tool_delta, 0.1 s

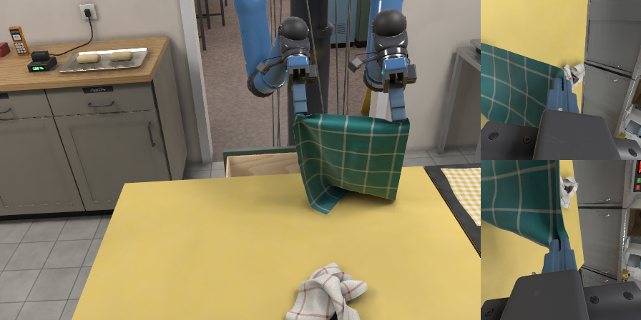R 112 472 942, -1 62 -78, 0 -78 -62, 2. L 325 470 875, -2 73 -68, -22 -67 -71, 1. Base. Camera 1547, -4 54 84, 100 7 0

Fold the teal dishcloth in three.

R507543500498500500501 L521524480491502491501 B500500500
